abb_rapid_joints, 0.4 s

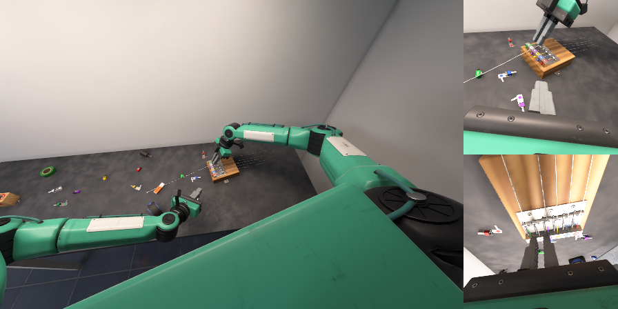R joints 57 37 -79 82 90 -57 -54, 618 -130 81, 0 50 -86, -100 1 0, 10. L joints 63 33 -119 118 154 53 98, 460 -7 114, 65 -60 -47, -68 -73 0, 0. Torso joints 815. Base. Head -22 51. Camera 126 -30 759, 57 -23 -78, -38 -93 0
T_ROB_R: MoveAbsJ [56.8,37.1,-79.4,82.0,89.9,-56.7,-54.4], vmax, fine, tool0;
T_ROB_R: g_MoveTo 10.0;
T_ROB_L: MoveAbsJ [63.1,32.5,-119.2,118.5,154.1,52.8,98.5], vmax, fine, tool0;
T_ROB_L: g_MoveTo 0.0;
Set_torso [815.0];
Set_base [0.0,0.0,0.0];
Set_head [-22.1,51.4];

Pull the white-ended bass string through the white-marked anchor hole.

T_ROB_R: MoveAbsJ [54.6,37.0,-78.2,80.0,91.7,-55.1,-58.3], vmax, fine, tool0;
